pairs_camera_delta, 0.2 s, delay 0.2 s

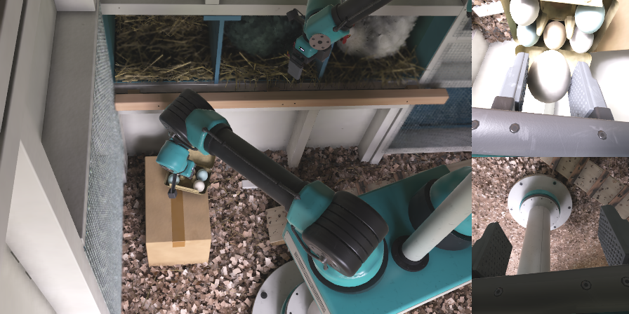R 195 -257 1407, -9 53 84, 72 -54 42, 94. L -181 47 1782, 9 24 97, -93 -31 17, 44. Camera 1929, 9 -53 -84

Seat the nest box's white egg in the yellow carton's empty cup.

L: position x=-1 y=+18 z=+26 rotation rx=-0.2 ry=-0.5 rz=-2.7 grip=-3
